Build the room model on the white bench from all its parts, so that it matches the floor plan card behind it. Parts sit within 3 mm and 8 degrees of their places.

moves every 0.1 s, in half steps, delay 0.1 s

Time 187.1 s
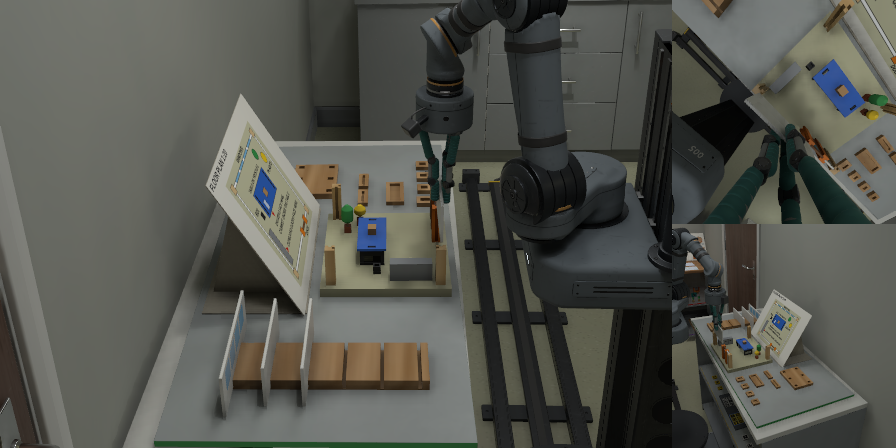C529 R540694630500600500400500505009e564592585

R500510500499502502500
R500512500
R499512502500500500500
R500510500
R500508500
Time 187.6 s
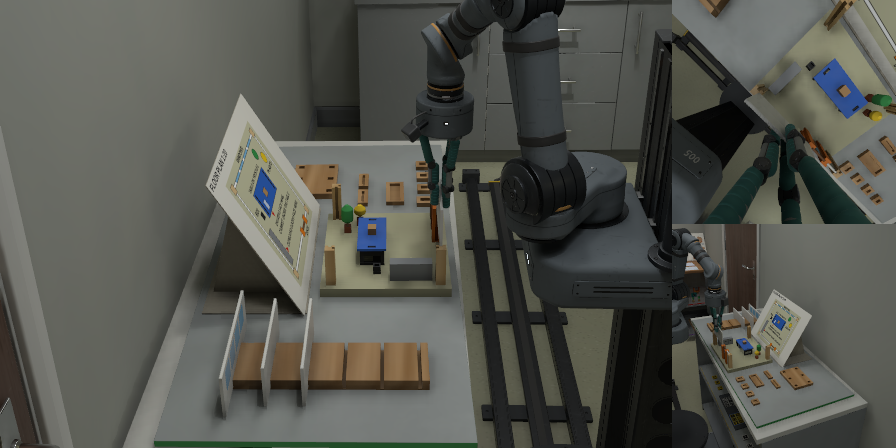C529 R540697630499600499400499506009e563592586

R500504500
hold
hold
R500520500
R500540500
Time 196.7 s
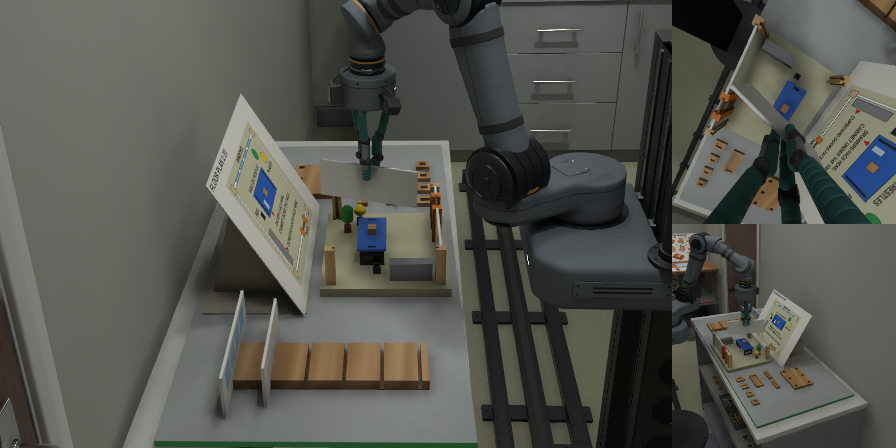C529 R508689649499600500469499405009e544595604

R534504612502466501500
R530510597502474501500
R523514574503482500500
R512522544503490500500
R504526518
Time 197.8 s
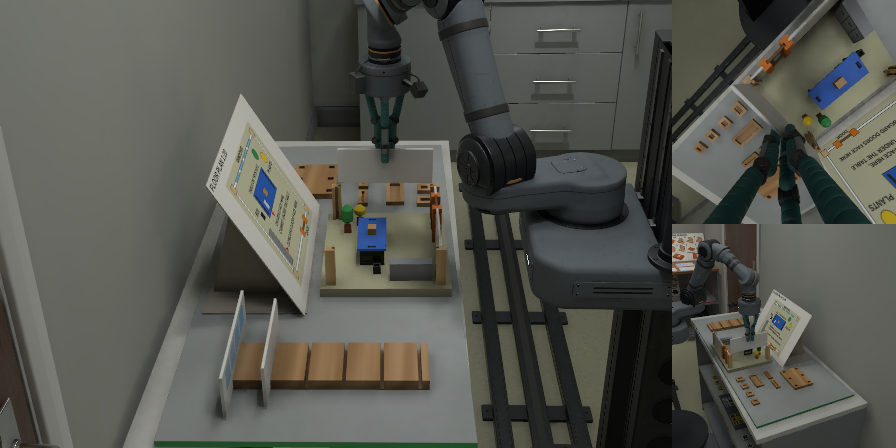C529 R516695675500600500494500400009e541599626

R501506498
R500508500
R500510500
R500512500
R500512500
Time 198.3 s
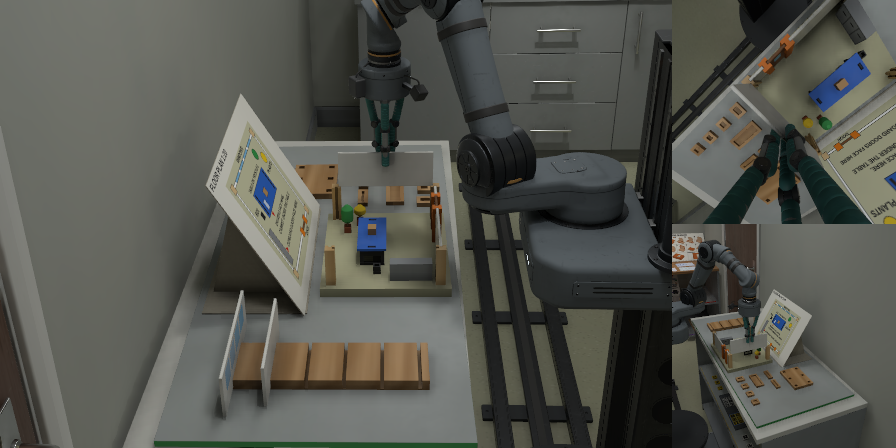C529 R517697675500600499495499400009e541599627

R500510500
hold
hold
R499508502501502498500e495510496
R499520502
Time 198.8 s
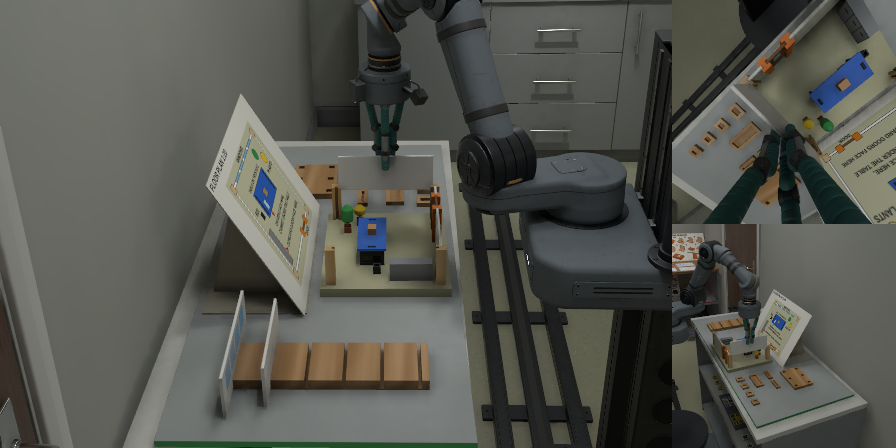C529 R516699676500600499495499400009e540601628

R498534499
R500544500
R500548500
R500548500
R500540500
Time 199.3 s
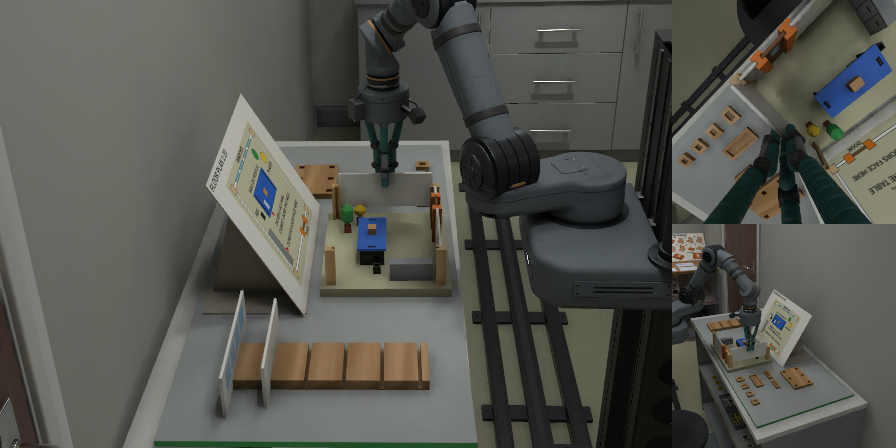C529 R516711675501600499494499400009e538605631

R500528500
R500514500
hold
hold
R500500500500500500512
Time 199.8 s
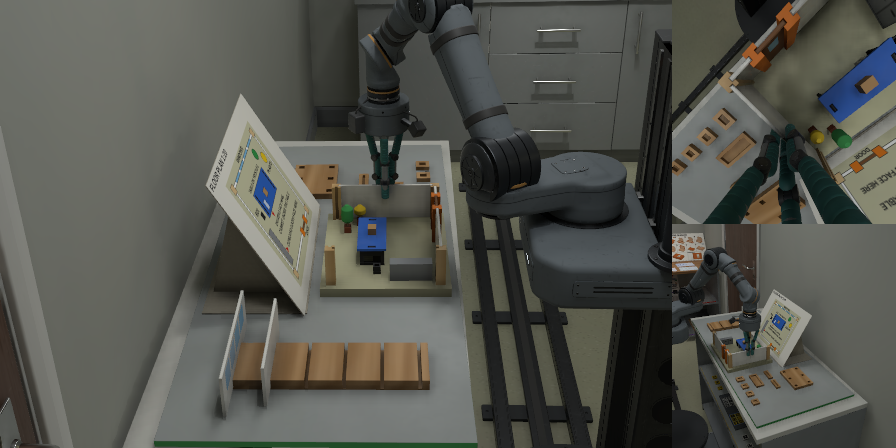C529 R516714676501600500494500400009e537606632

hold
hold
hold
hold
hold
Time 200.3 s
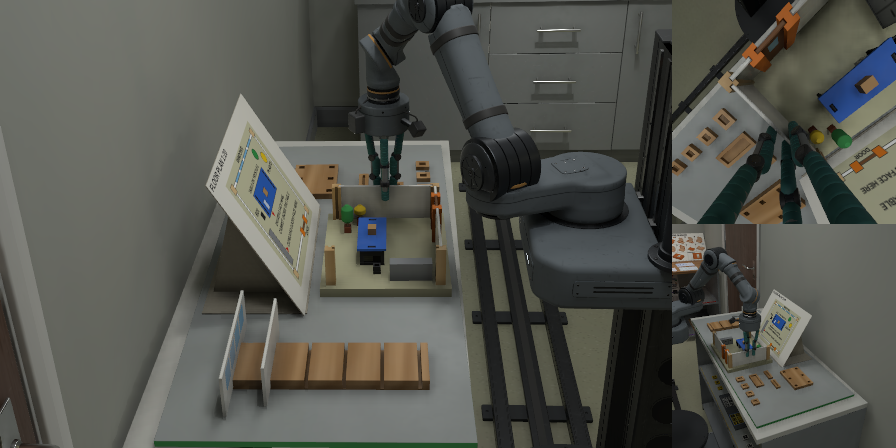C529 R516714675501600500494500400021e537606632

hold
hold
R500480500
R500460500
R499452494500502500500
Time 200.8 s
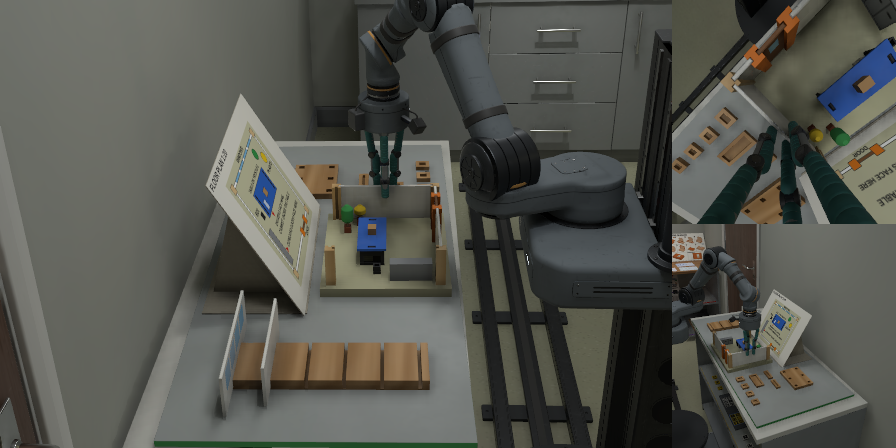C529 R516710676501600500494500400021e538605631

R493456485500506500506
R483468463500510500500
R472482434498516499500
R459492407498526499500
R454496391500534500500
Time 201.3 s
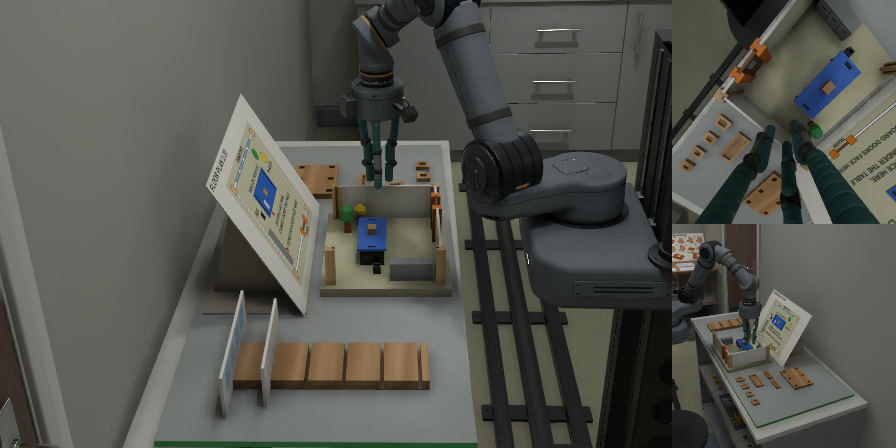C529 R512703665501600500484500401027e539601623

R451500384500540500500
R450500383500542500500
R448500385498546499500
R451500384497550500500
R451500384499552502500
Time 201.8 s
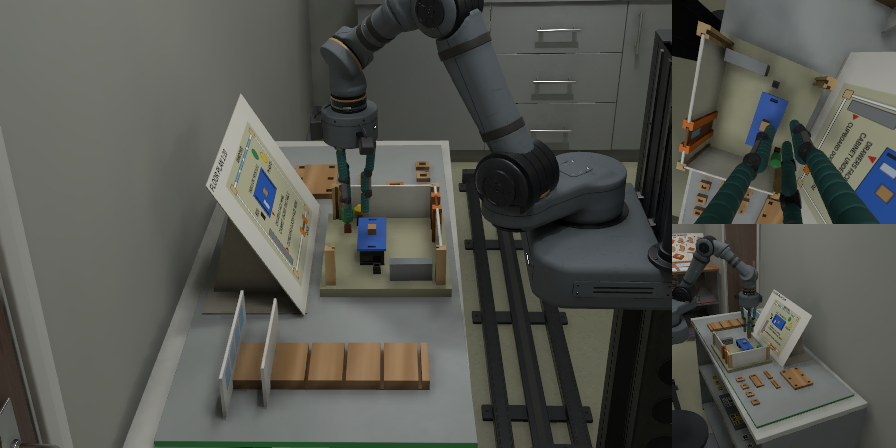C529 R498703634501600500447501415027e537599603

R451500384499552502500
R450500383499554502500
R448500385500554500500
R450500386500552500500e484520441
R451500384499550502500
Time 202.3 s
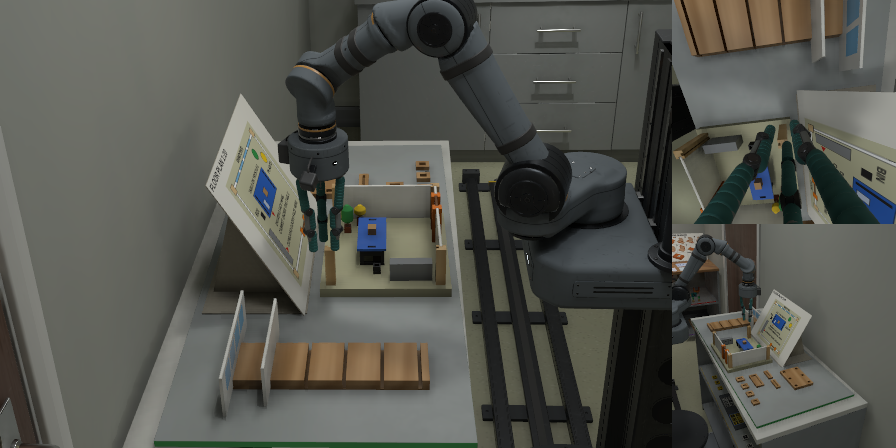C529 R484703603501600500413501451027e533601587

R450500383499548502500
R448500385499546502500
R449500388500542503500
R453502388500536503500
R460508403499528502500
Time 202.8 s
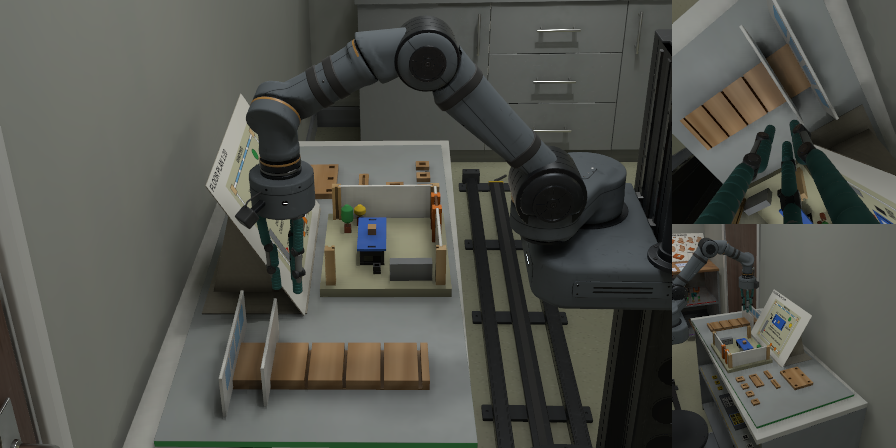C529 R469703568501600501400501494027e524609568

R465516422499522502500
R477522453498514503500
R490526480498506503500
R496516495
R499506502
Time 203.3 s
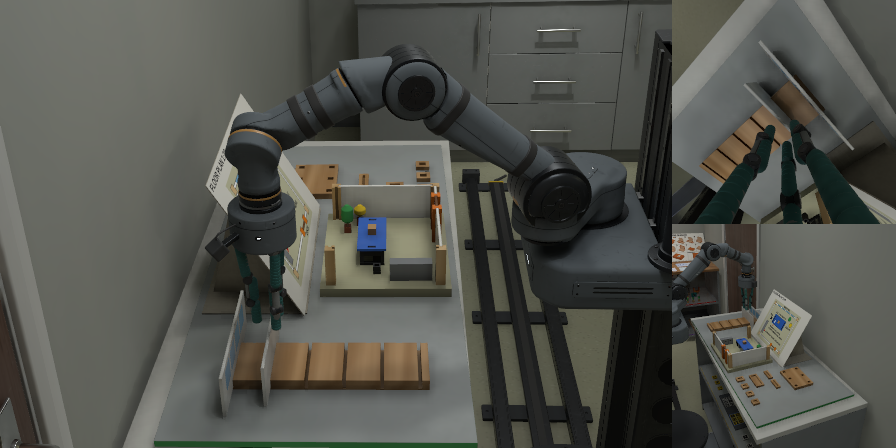C529 R464708556500600500400500506027e520615563

hold
hold
R500512500
R500524500498500499500
R500536500
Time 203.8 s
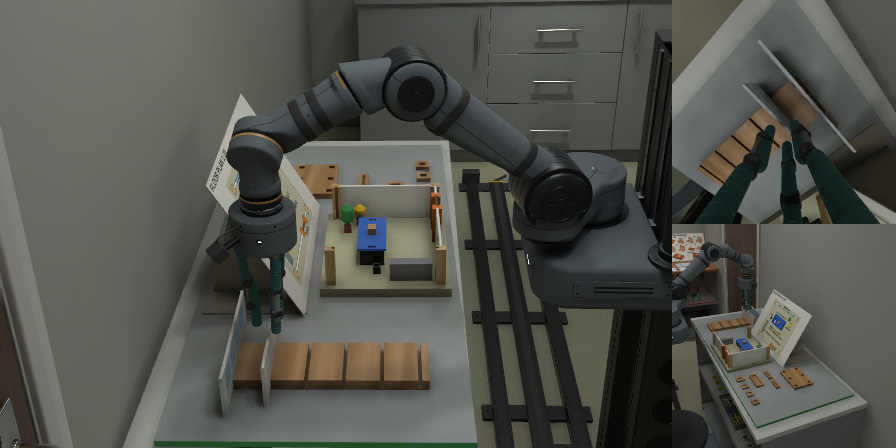C529 R464710556500600500400500505027e519616563

R499540502
R500536500
R500526500
R500514500
hold
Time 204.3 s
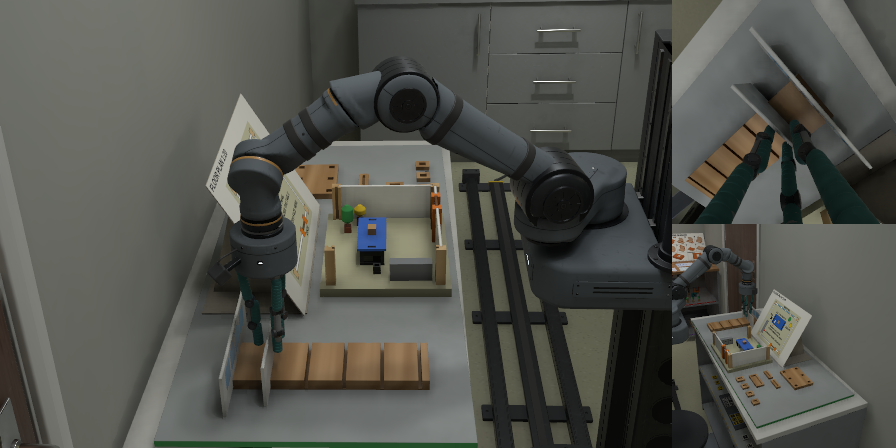C529 R464719557500600499400500505027e517619562

hold
R500500500500500500472
R500500500
hold
hold
hold
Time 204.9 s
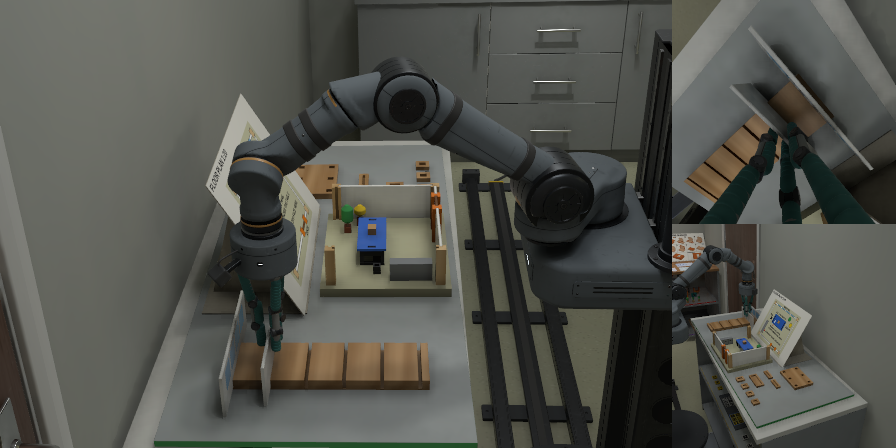C529 R464719557500600499400500505013e517619562

hold
hold
hold
hold
hold
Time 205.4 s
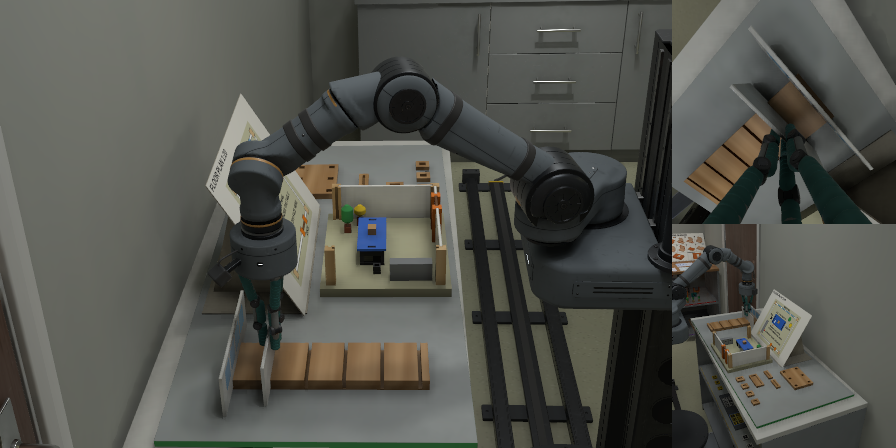C529 R464719557500600499400500505010e517619562

R500478500
R502454501500498500500
R505436504500490500500
R508428509500480500500
R516428519500472500500
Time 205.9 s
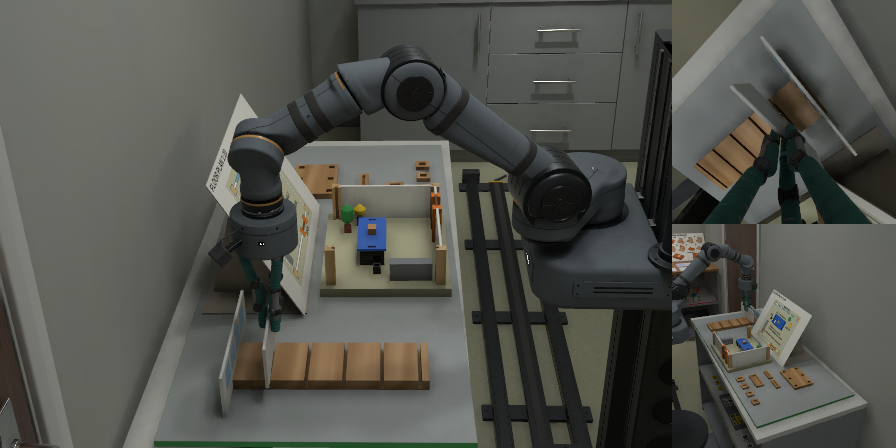C529 R465706558499600499400499498009e521613564

R524436528501468498500
R535446541501462498500
R544454552501456498500
R554462565501448498500e553464526
R564470575501440498500
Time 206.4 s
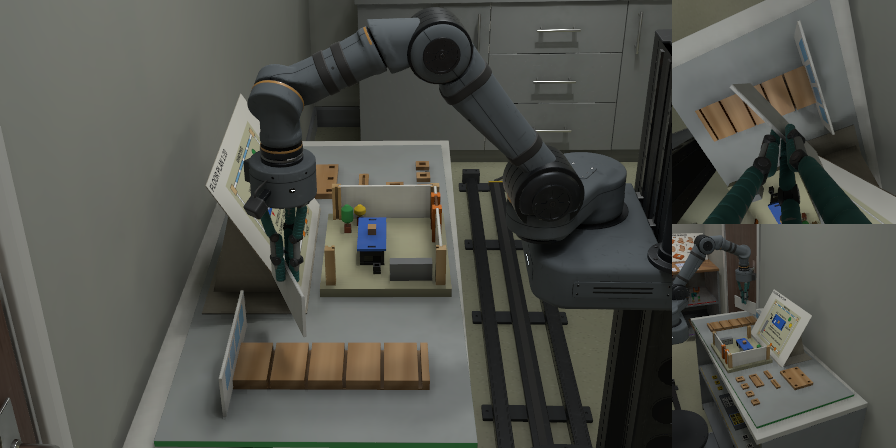C529 R475692570499600500409499460009e533602570

R572482581501432498500
R576490589501428498500
R580496597501424498500
R584500599502424497500
R585502597502428497500
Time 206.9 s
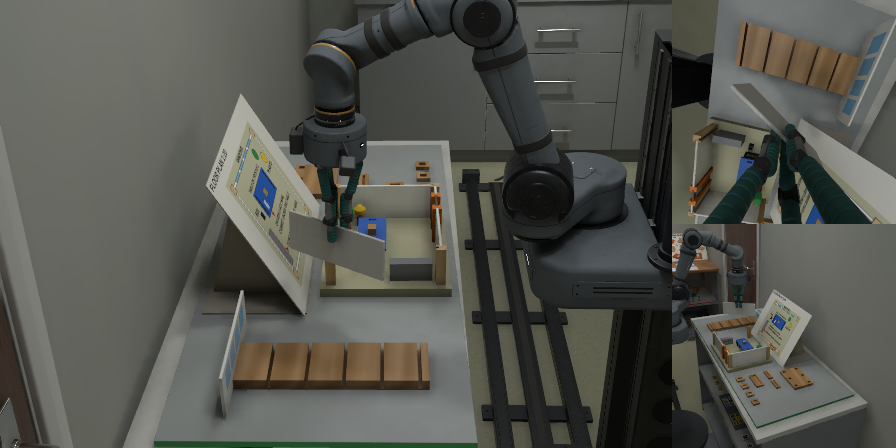C529 R496689593498600499454498411009e550593579

R581504595501436498500
R571508582501452498500
R556514566502466497500
R533524539502480497500
R514530518501490498500
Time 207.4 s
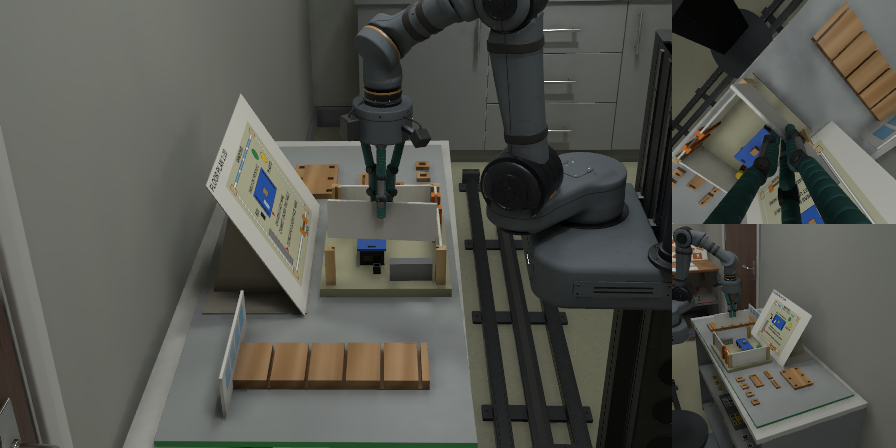C529 R512691612498600499492499400009e557591583

R504520505
R502506501
hold
hold
hold
